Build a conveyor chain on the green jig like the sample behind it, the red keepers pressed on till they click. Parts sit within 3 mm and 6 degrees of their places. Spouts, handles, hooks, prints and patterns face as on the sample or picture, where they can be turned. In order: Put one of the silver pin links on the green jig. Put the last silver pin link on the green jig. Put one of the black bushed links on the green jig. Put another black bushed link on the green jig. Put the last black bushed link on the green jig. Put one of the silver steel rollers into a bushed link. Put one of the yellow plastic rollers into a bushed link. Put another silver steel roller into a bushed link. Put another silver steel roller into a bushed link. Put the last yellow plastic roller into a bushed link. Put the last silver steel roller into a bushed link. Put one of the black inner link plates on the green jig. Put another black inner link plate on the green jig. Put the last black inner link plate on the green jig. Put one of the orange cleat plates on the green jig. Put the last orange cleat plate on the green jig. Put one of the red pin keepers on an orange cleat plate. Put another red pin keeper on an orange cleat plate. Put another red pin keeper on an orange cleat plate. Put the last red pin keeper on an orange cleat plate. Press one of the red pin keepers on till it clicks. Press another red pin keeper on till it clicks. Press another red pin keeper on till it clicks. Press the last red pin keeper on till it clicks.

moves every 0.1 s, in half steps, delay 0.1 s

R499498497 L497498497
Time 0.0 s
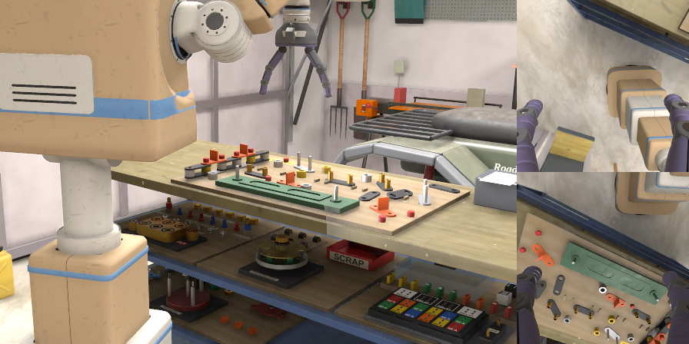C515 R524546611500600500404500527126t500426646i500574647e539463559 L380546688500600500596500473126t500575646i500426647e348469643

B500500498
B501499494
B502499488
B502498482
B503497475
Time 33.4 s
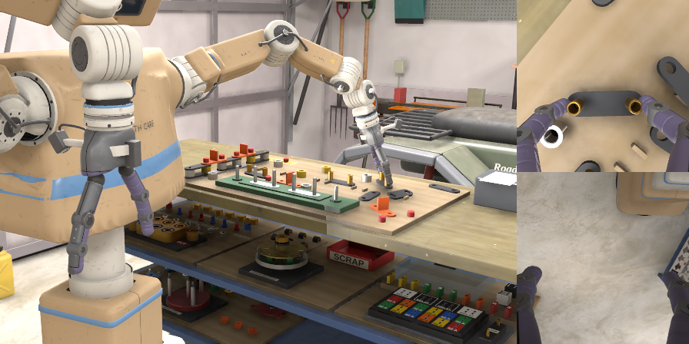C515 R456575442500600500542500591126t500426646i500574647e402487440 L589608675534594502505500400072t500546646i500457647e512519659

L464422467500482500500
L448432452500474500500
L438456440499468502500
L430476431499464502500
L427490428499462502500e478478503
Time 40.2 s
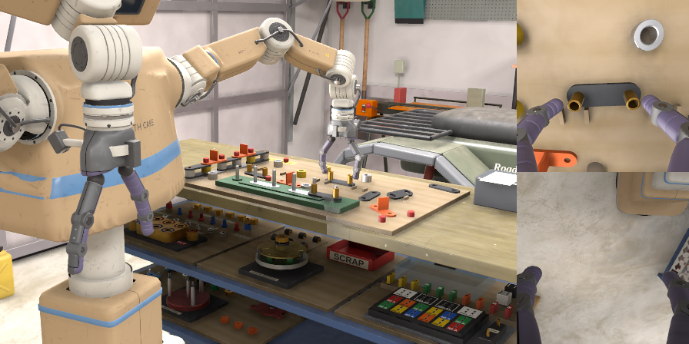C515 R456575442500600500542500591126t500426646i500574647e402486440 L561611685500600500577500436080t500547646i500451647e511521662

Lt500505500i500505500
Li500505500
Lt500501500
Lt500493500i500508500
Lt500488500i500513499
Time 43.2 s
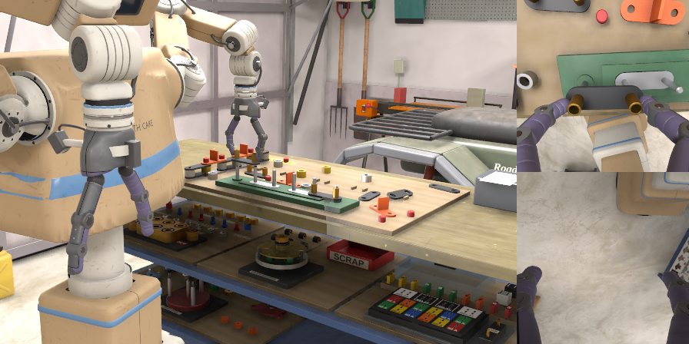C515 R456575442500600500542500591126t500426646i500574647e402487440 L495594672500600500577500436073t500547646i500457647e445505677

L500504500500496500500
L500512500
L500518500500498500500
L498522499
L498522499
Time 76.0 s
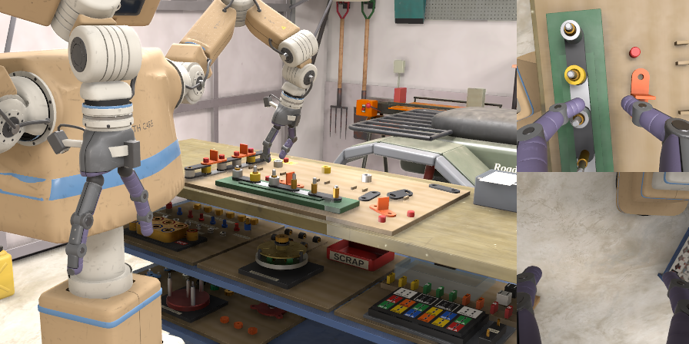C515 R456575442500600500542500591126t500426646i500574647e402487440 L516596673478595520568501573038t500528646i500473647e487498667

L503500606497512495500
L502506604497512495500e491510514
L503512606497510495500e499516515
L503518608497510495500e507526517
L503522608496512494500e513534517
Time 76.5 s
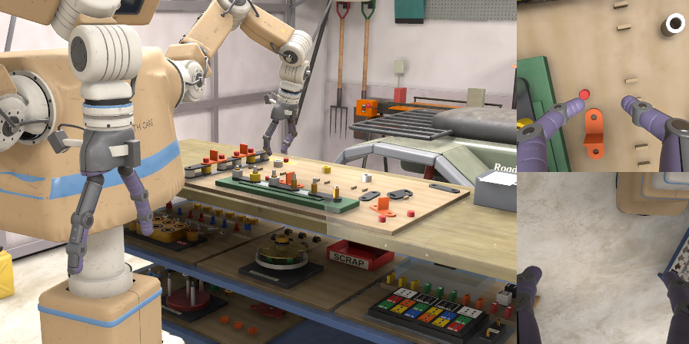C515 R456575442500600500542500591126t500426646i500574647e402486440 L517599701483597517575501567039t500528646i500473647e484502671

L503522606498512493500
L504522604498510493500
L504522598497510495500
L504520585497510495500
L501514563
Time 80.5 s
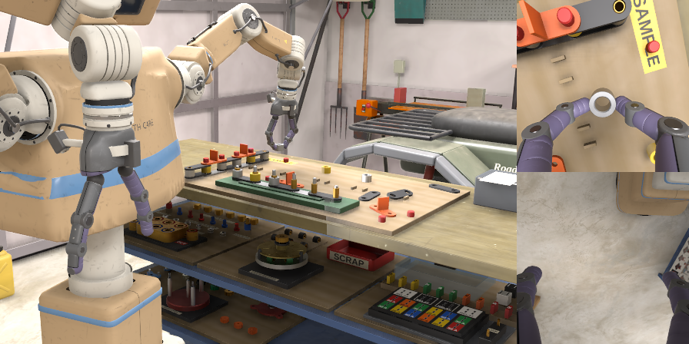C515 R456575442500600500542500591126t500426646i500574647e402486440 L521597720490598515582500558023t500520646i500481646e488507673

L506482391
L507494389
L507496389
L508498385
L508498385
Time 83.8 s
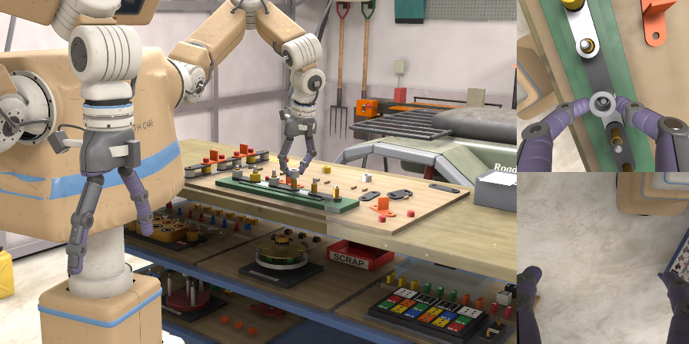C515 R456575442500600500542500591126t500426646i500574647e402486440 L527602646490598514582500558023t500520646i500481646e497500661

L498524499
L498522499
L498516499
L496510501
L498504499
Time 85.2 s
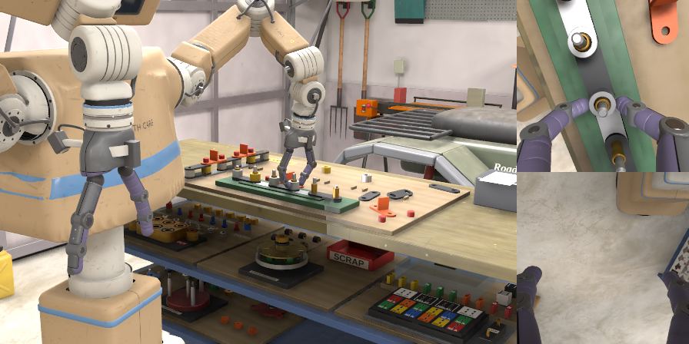C515 R456575442500600500542500591126t500426646i500574647e402486440 L527607646490599514582500558028t500523646i500478646e500503662

L498470499t500505500i500496500
L497452503t500502500
L501442511502502501500t500501500i500498500
L508452528
L518472548504504501500i500499500
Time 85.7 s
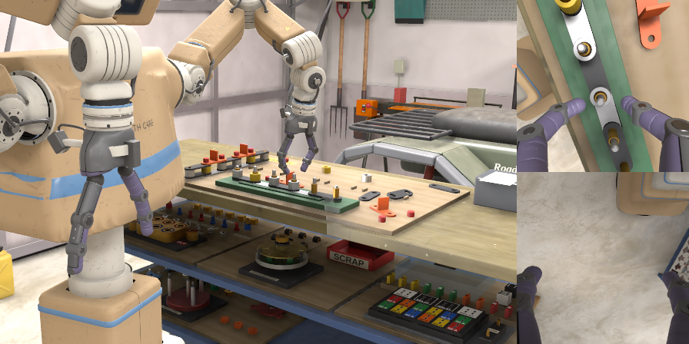C515 R456575442500600500542500591126t500426646i500574647e402486440 L528597649490598515582500557038t500528646i500473646e495498661

L528486570505508504500
L531494586507510504500
L534498595508512502500
L536500596508512502500
L536504598508510502500
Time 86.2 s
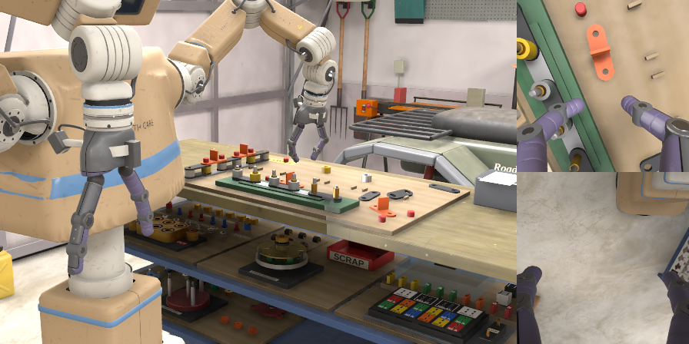C515 R456575442500600500542500591126t500426646i500574647e402486440 L537595671488597520587501550039t500528646i500473646e497499661

L536510596508510502500
L536518596508512502500
L536522596508512501500
L535524593508510501500
L533524593508510501500
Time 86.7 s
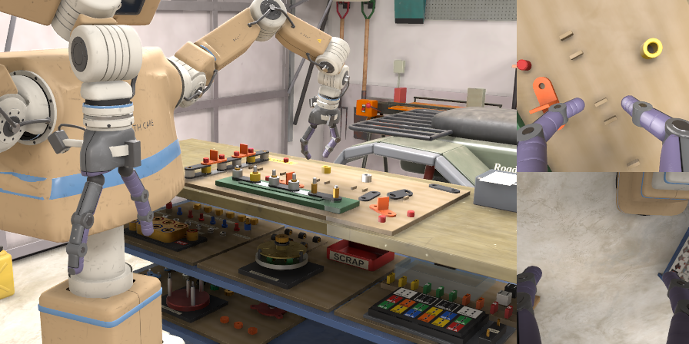C515 R456575442500600500542500591126t500426646i500574647e402486440 L547601696487596526591501541039t500528646i500473646e508509658

L531524586508510501500
L528524576508510501500
L520518555506508500500
L512510533
L503502516
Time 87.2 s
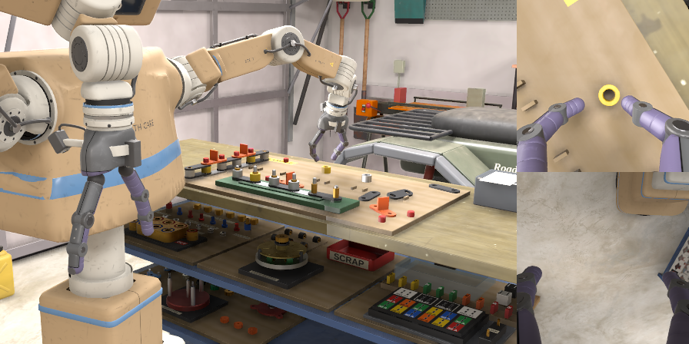C515 R456575442500600500542500591126t500426646i500574647e402486440 L554606714487594531594501535039t500528646i500473646e517525656

L499500504
L498498499
hold
hold
L496504499
L496512499
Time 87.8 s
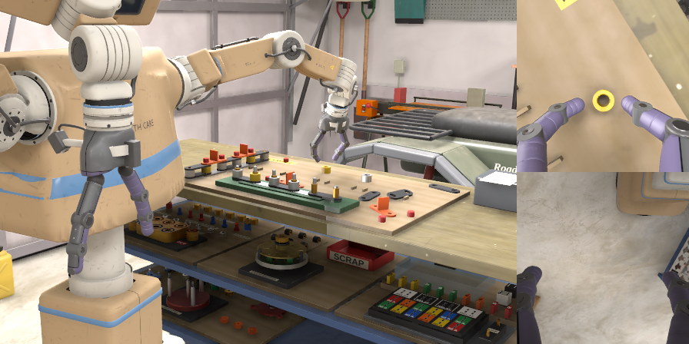C515 R456575442500600500542500591126t500426646i500574647e402486440 L555607714488594532594500535039t500528646i500473646e517526657

L496522499
L498528499t500495500i500505500
L498524499
L496514499t500495500
L496504499t500495500i500505500
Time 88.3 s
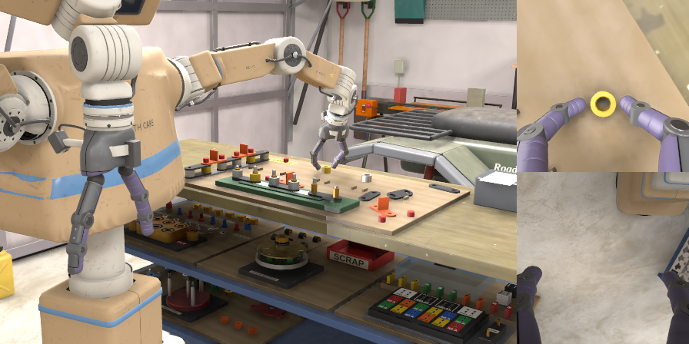C515 R456575442500600500542500591126t500426646i500574647e402486440 L555613715488594532594500535031t500524646i500476646e517530657

Lt500495500i500505500
Lt500495500i500505500
Lt500499500i500501500
Lt500497499i500506498
Lt500493497i500511496
Lt500491496i500514495
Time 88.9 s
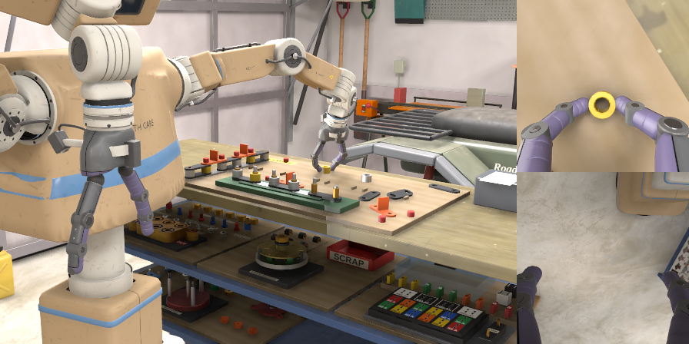C515 R456575442500600500542500591126t500426646i500574647e402486440 L555614715488594532594500535023t500520646i500480646e517530657

Li500513496
L497496497t500491497
Li500513496
hold
hold
L496484499
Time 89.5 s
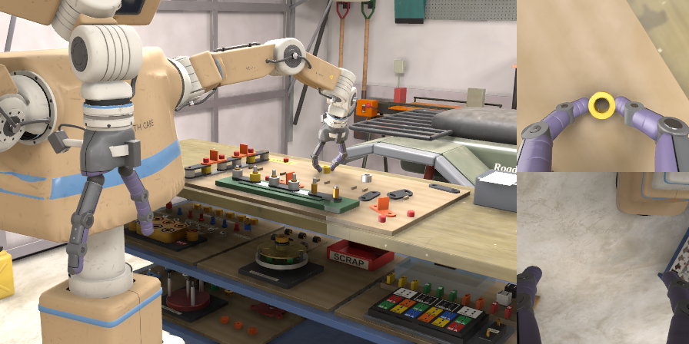C515 R456575442500600500542500591126t500426646i500574647e402486440 L555614714488594532594500535022t500519646i500480646e517530657

L495468496
L494448487
L492434474
L489428450
L484432427
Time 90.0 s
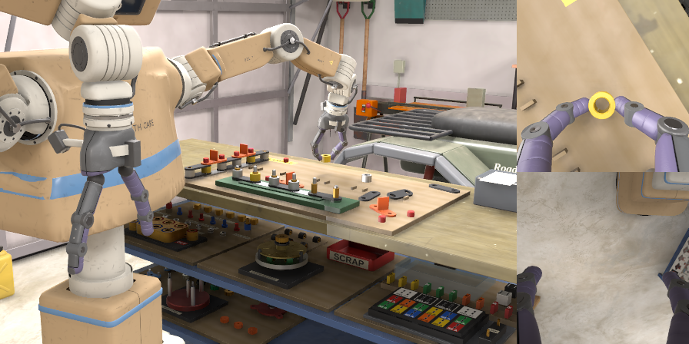C515 R456575442500600500542500591126t500426646i500574647e402486440 L554601709489594532594500535022t500519646i500480646e514517656

L479450409
L476470398
L475486395
L476494391
L476498391499500502500
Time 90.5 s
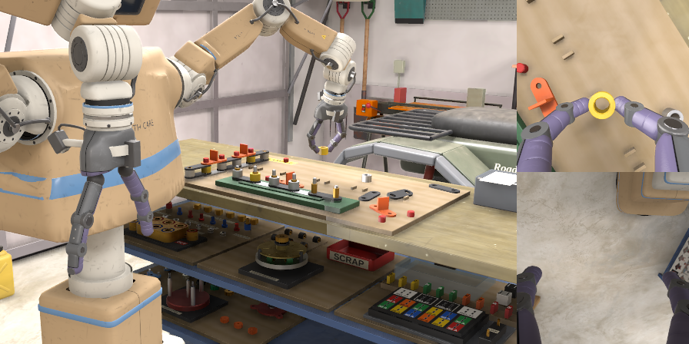C515 R456575442500600500542500591126t500426646i500574647e402486440 L548594683489594533594499534022t500519646i500480646e507501652

L476500393e498488487
L478498394e502492486
L478498392
L476500391e515496473
L476500393e519504475
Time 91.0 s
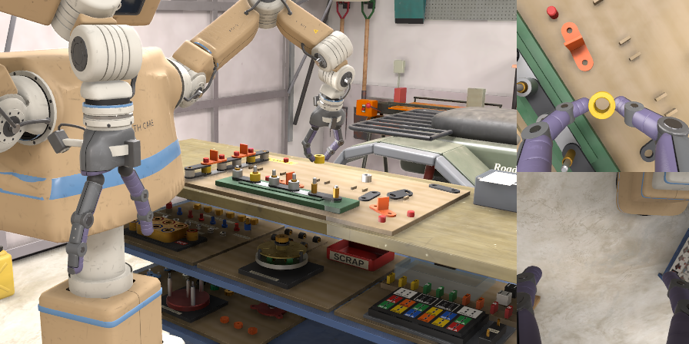C515 R456575442500600500542500591126t500426646i500574647e402486440 L543594655489594533594499534022t500519646i500480646e507498648

L478504400
L480506412
L485508436
L488508458
L494504481
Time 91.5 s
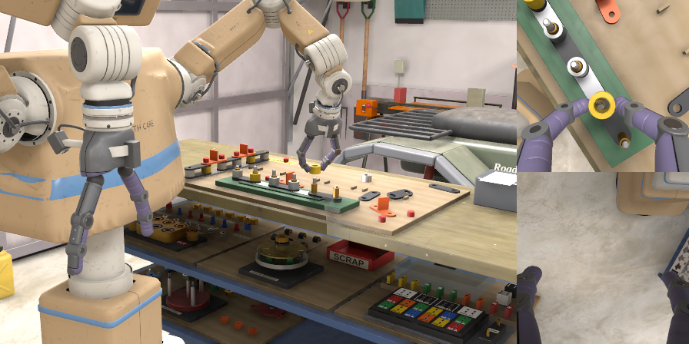C515 R456575442500600500542500591126t500426646i500574647e402487440 L539596636488594533594500534022t500519646i500480646e511498640

hold
hold
hold
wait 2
L499500502
hold
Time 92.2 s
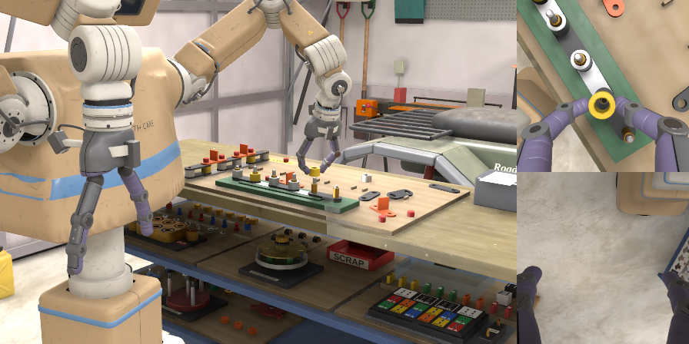C515 R456575442500600500542500591126t500426646i500574647e402487440 L538596635488594532594500535022t500519646i500480646e512498640

hold
hold
L497502501
L499508502e508514507
L499516504e513522511
L497522501e515524507
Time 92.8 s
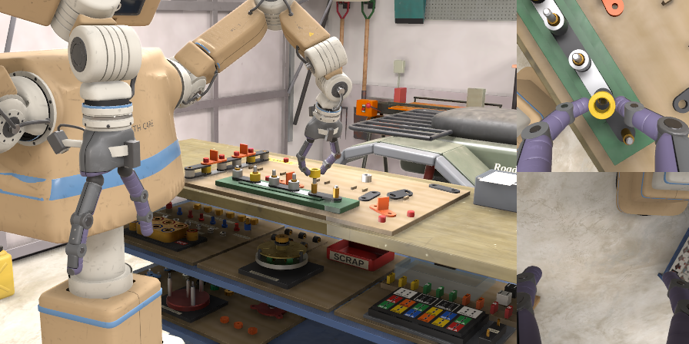C515 R456575442500600500542500591126t500426646i500574647e402487440 L539598635488594532594500534022t500519646i500480646e513501641

L497524501e515520501
L497526501
L498526499
L498524499
L498518499
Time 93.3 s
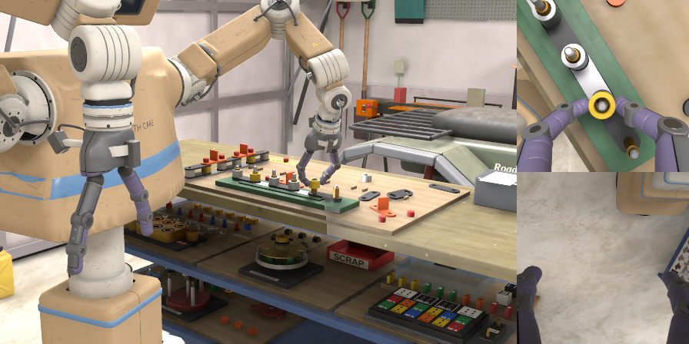C515 R456575442500600500542500591126t500426646i500574647e402486440 L539606636488594532594500534022t500519646i500480646e516505641

L497510501
L497504501
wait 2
Lt500494498i500511496
L497498501t500498499i500504499
Lt500501500i500499500
L497494501t500503500i500497500
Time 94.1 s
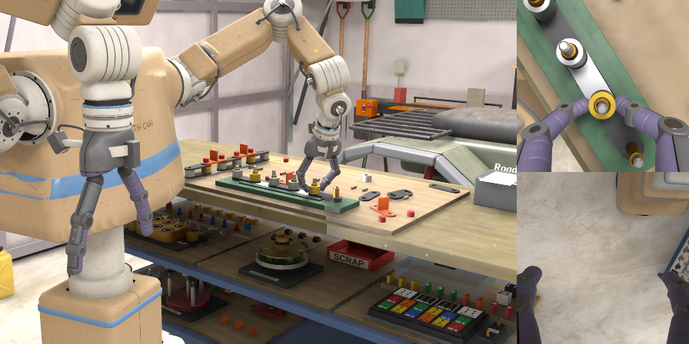C515 R456575442500600500542500591126t500426646i500574647e402486440 L539608635488594532594500535024t500520646i500480646e517506641

L497484501t500505500i500495500
L497468501t500507500i500494500
L501450504t500505500i500496500
L507440511500504500500t500504500i500497500
L520452530500508500500
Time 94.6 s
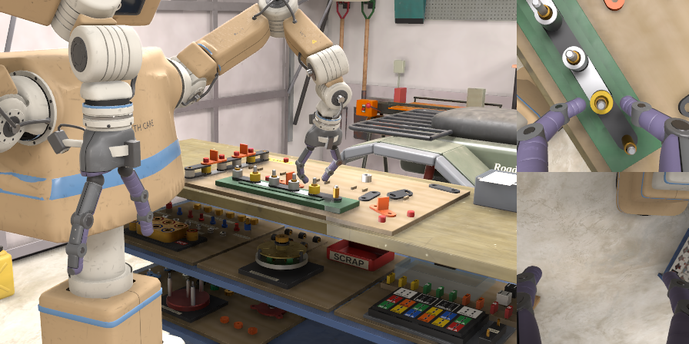C515 R456575442500600500542500591126t500426646i500574647e402486440 L540599637489594532594500533037t500527646i500474646e513501642

L535474549500514500500
L549490569502518501500
L558496582503522499500
L560498587501524498500
L562502587501526498500
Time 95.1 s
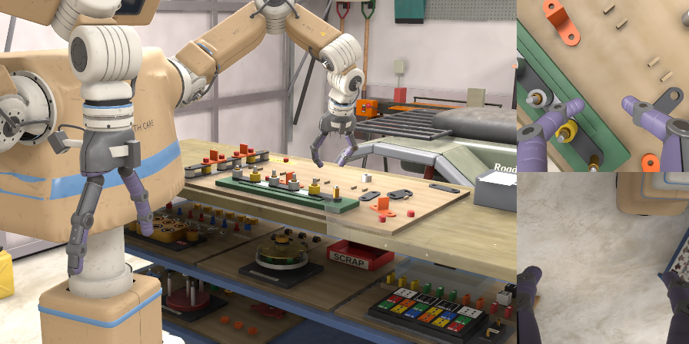C515 R456575442500600500542500591126t500426646i500574647e402486440 L553596654494594533599500517039t500528646i500473646e512502645

L561512589501526498500
L563520585503524499500
L564524588503524499500
L563526585501524498500
L558528582501524496500
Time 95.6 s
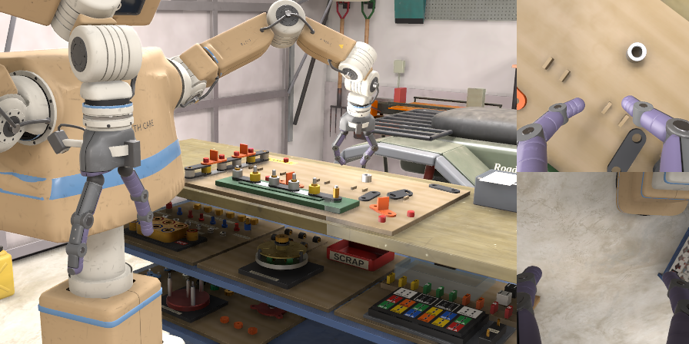C515 R456575442500600500542500591126t500426646i500574647e402486440 L571601677500594534600501495039t500528646i500473646e519513645

L551528571501522496500
L538522552501516498500
L521514532501510498500
L508504513
hold
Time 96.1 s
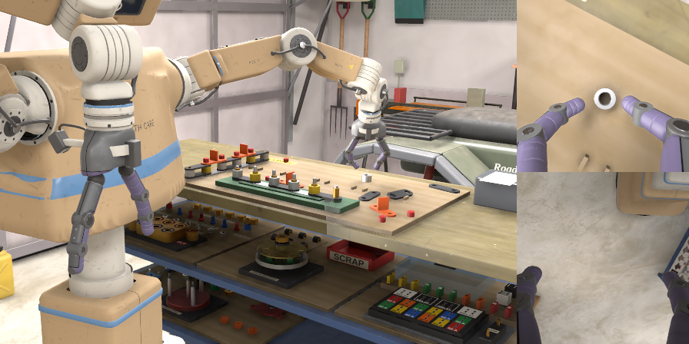C515 R456575442500600500542500591126t500426646i500574647e402486440 L580607690505594533599500483039t500528646i500473646e523525644

hold
hold
hold
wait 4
L494502498
L494510498
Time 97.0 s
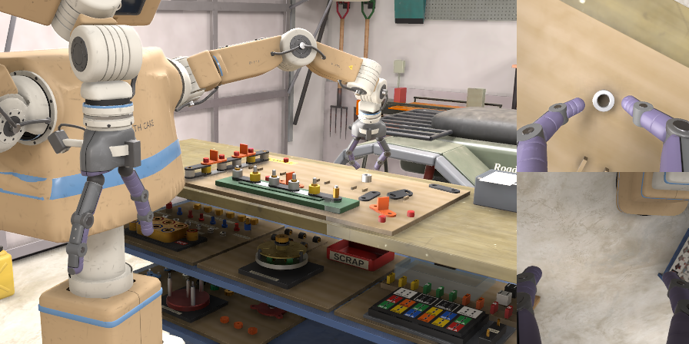C515 R456575442500600500542500591126t500426646i500574647e402486440 L580607690506594534599500483039t500528646i500473646e523525645

L496522499
L498528499t500496500i500505500
L498526499
L496516499t500496500
Lt500496500i500505500
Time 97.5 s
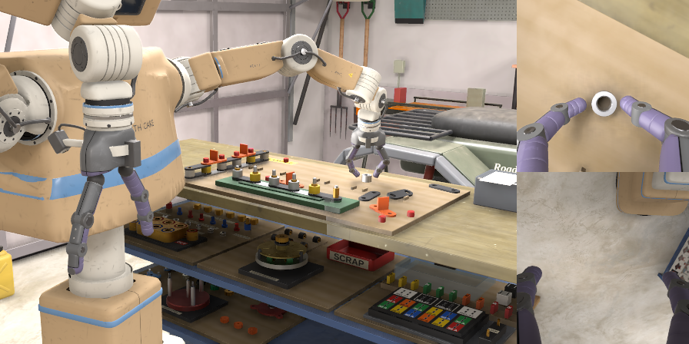C515 R456575442500600500542500591126t500426646i500574647e402486440 L580614690506594534599500483031t500525646i500477646e524529645

Lt500496500i500504500
Lt500496500i500504500
Lt500496500i500504500
Lt500499500i500502500
Lt500496499i500507498
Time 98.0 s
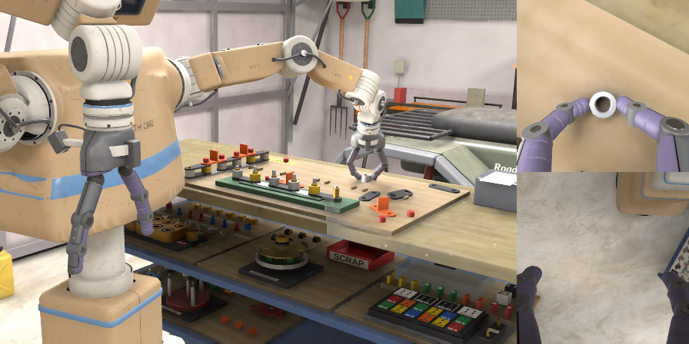C515 R456575442500600500542500591126t500426646i500574647e402486440 L580614690506594534599500483025t500521646i500480647e524529645

L496494499t500493497i500512495
L496484499t500492497i500513495
L497466497t500491497i500513495
L494442487500496500500
L485426474500492500500
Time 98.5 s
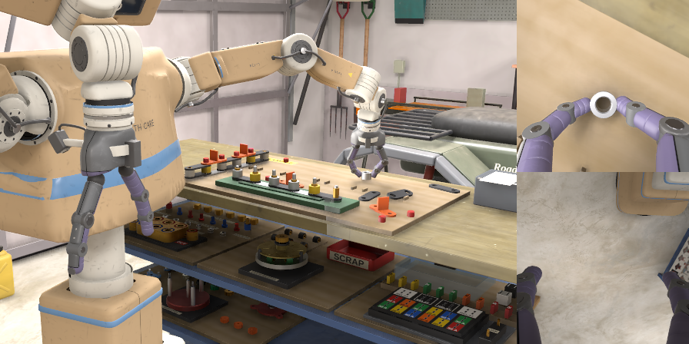C515 R456575442500600500542500591126t500426646i500574647e402486440 L580610689506594534599500483022t500521646i500482646e523525644

L476430450500484500500
L466444430500476500500
L459466413500470500500e494460479
L455488406499466502500
L453498399499464502500
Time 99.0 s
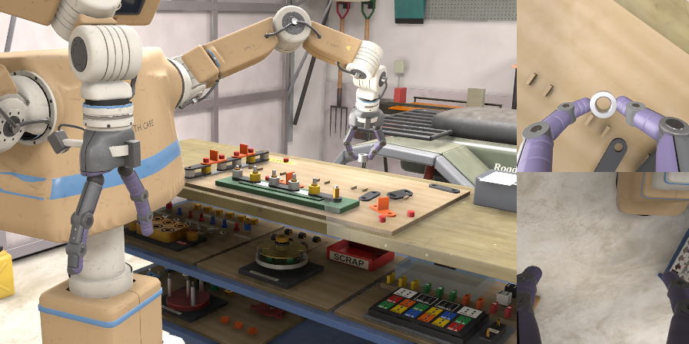C515 R456575442500600500542500591126t500426646i500574647e402486440 L573597673500594534600499503022t500520646i500482646e519511641

L454498401499464502500
L453498399499464502500
L453498399499464502500
L453498399499464502500
L454500401497464501500
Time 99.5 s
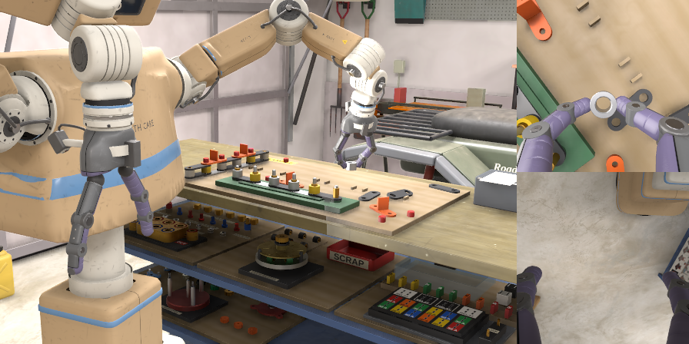C515 R456575442500600500542500591126t500426646i500574647e402486440 L561597647489594533594499534022t500520646i500482646e520507634

L457502406497466501500
L461504418499472502500
L469508440499478502500
L481508462497486501500
L488504484
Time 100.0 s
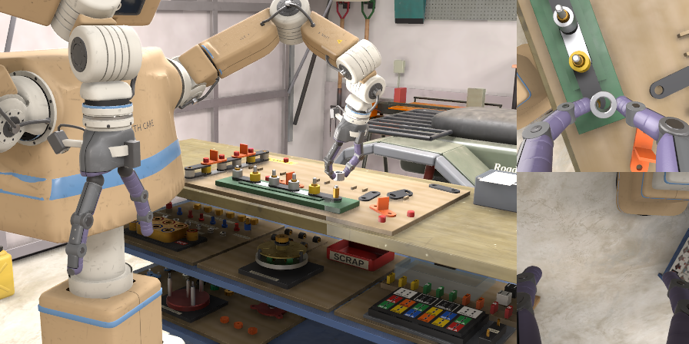C515 R456575442500600500542500591126t500426646i500574647e402486440 L551598626481594529583499556022t500520646i500482646e521507628

L495500496
hold
hold
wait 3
L499498504
hold
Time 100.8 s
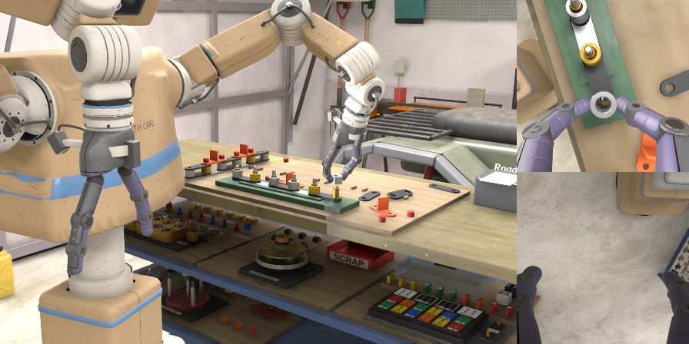C515 R456575442500600500542500591126t500426646i500574647e402486440 L551599625480594528582500557022t500520646i500482646e521507629

hold
hold
L497500501
L497504501
L497512501
L497518501
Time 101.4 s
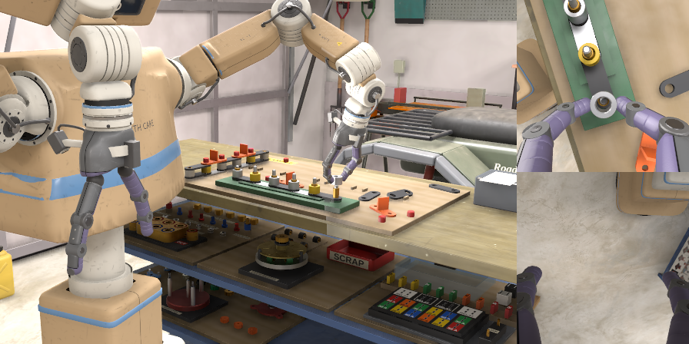C515 R456575442500600500542500591126t500426646i500574647e402486440 L551600625480594528582500557022t500520646i500482646e522508629

L497520501
L498520499
L498520499
L496520501
L497514501
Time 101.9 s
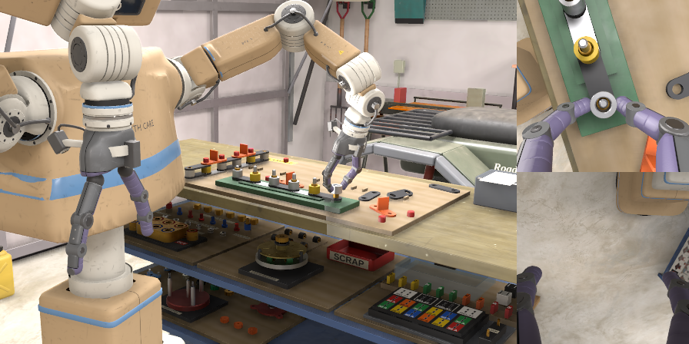C515 R456575442500600500542500591126t500426646i500574647e402486440 L551606625480594528582500557022t500520646i500482646e524512629

L497508501
hold
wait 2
Lt500493498i500509498
Lt500498499i500503499
Lt500501500i500499500
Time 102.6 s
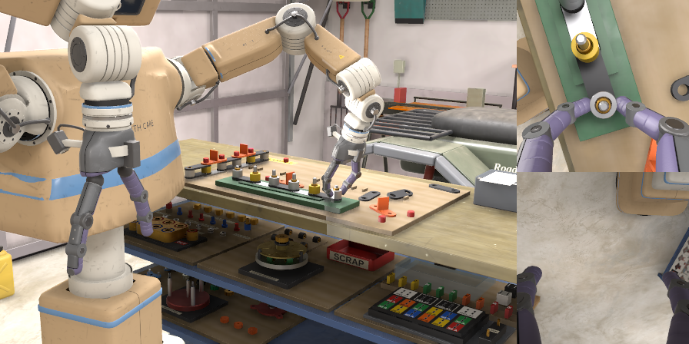C515 R456575442500600500542500591126t500426646i500574647e402486440 L551608625480594528582500557023t500521646i500481646e524512629

L497496501t500503500i500497500
L497486501t500505500i500495500
L497474503t500506500i500494500
L491456510500498500500t500504500
L484442522
L474440542498496499500
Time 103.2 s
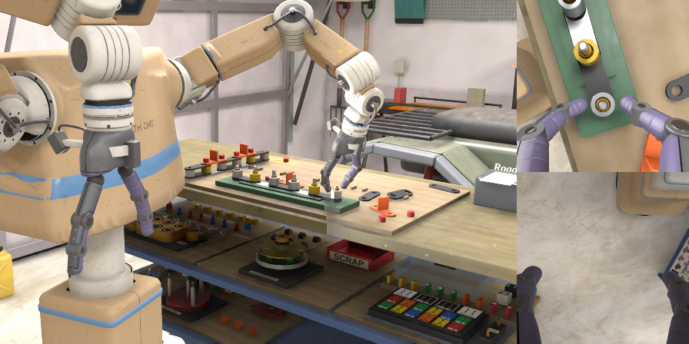C515 R456575442500600500542500591126t500426646i500574647e402486440 L550601627480594528581500558036t500527646i500474646e521507631

L464450558496494499500e460464552
L461470561496494499500e459468550
L463486557496496501500e467480544
L474494540497496501500
L484496524
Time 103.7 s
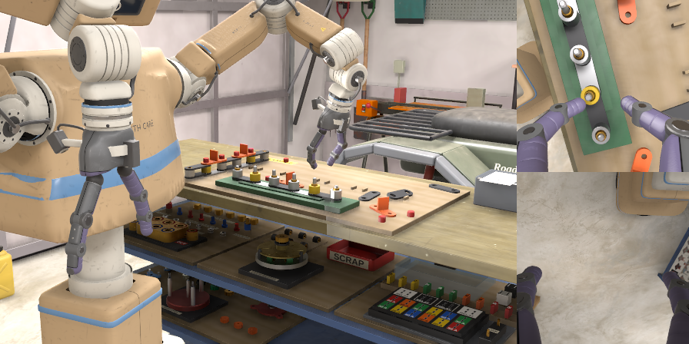C515 R456575442500600500542500591126t500426646i500574647e402486440 L542593641480595523579502561037t500527646i500474646e511500645

L490498511
hold
hold
hold
B501500500
B506501500
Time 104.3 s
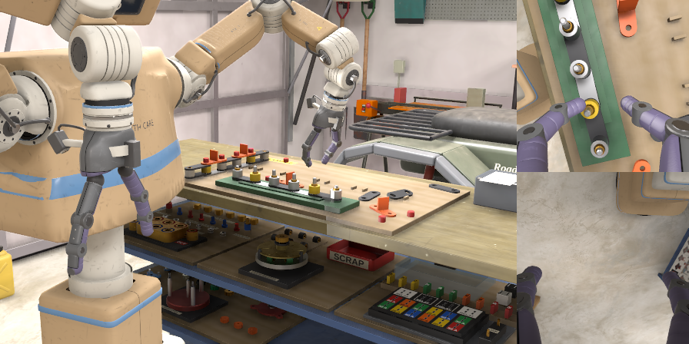C515 R456575442500600500542500591126t500426646i500574647e402486440 L540593643479595523579502562037t500527646i500474646e510501647

B512503500
B519504500
B525505500
B531506500
B535507500
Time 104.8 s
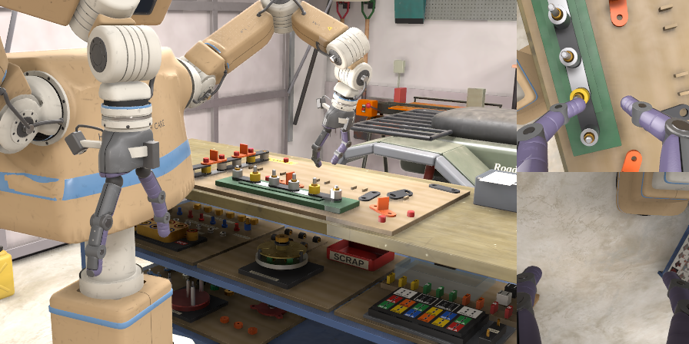C515 R466575440500600500542500591126t500426646i500574647e414486438 L550593641479595523579502562037t500527646i500474646e522501644

B539508500
B543508500
B545509500
B547509500
B548509500
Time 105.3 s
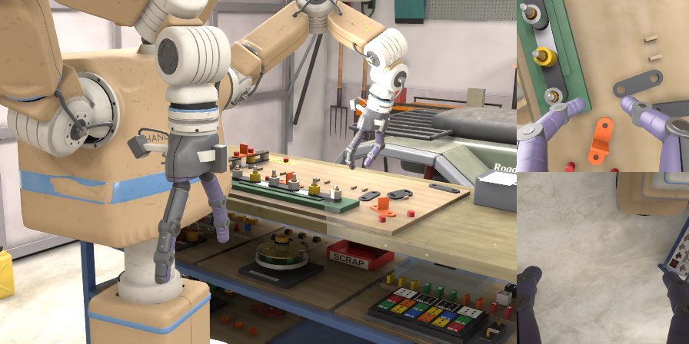C515 R487575434500600500542500591126t500426646i500574647e436486432 L571593635479595523579502562037t500527646i500474646e544501639

B546509501
B544509501
B541508500
B540508500
B535507500
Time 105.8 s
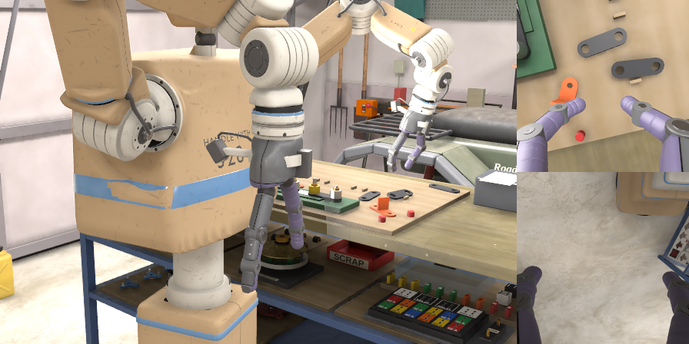C515 R513575429500600500542500591126t500426646i500574647e458486427 L597593630479595523578502562037t500527646i500474646e566500634

B530506500
B524505500
B518504500
B510502500
hold
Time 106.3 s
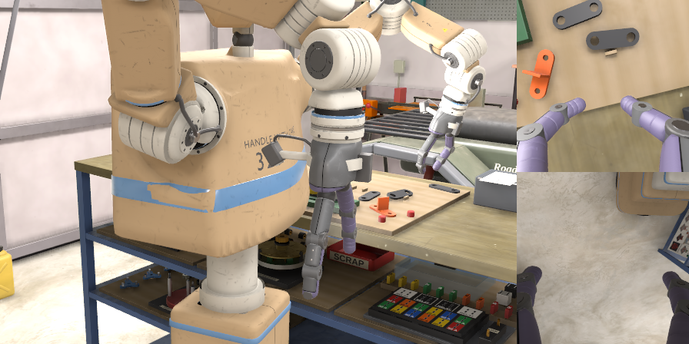C515 R525575426500600500542500591126t500426646i500574647e470486424 L608593627479595523578502562037t500527646i500474646e578500631

hold
hold
hold
hold
Lt500502501i500497501
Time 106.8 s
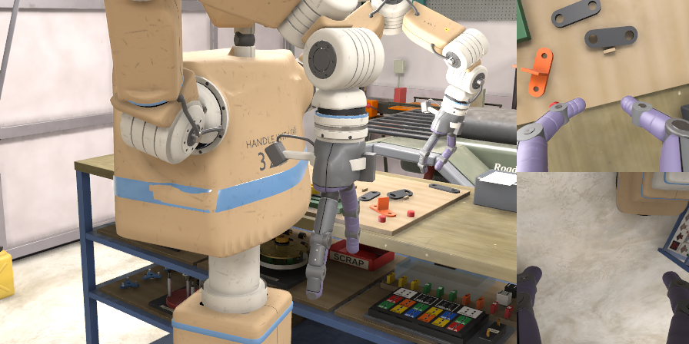C515 R524575426500600500541500591126t500426646i500574647e470486424 L608593627479595523578502562037t500527646i500474646e578501631

Lt500514504i500486503
Lt500528505i500469504
Lt500540500i500459500
Lt500531497i500464497
Lt500522496
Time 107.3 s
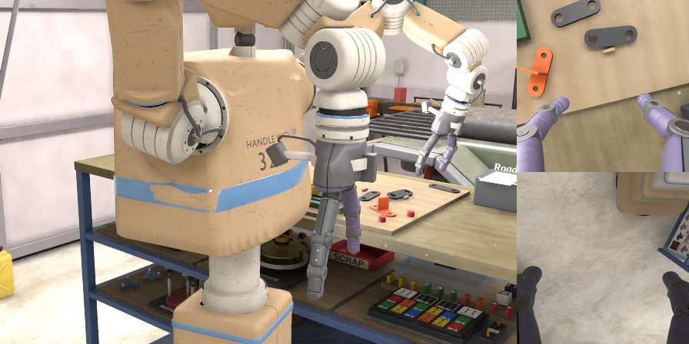C515 R524575426500600500541500591126t500426646i500574647e470486424 L608593627479595523578502562102t500560650i500441650e578501631

Lt500510497
Li500497499
hold
L495498503t500488500i500512500
L494498506t500487500
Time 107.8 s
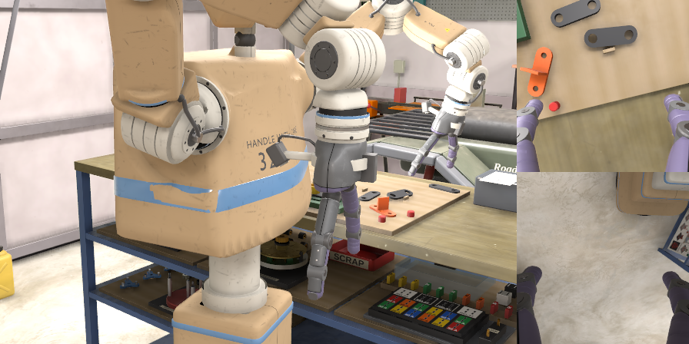C515 R524575426500600500541500591126t500426646i500574647e470486424 L608593627479595523578502562126t500575646i500426647e578501631

L489496513498498499500t500488500i500511499
L484496522t500492499i500509499e486492510
L479498531498498499500t500494500i500511500e483490513
L478500537498498499500t500495500i500512500
L477510539498496499500t500495500i500512500
